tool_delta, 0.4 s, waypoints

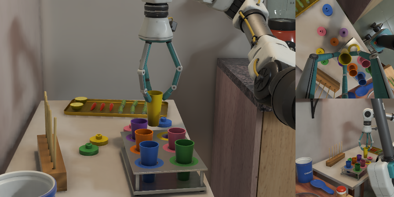R 21 344 1214, -1 100 1, 45 1 -89, 36, tips 0 -23 198, 21 12 199, -21 13 199. Camera 1301, 0 28 96, 100 -1 0

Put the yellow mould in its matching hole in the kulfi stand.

R525542510499501500485t500512497i482492495m518489494
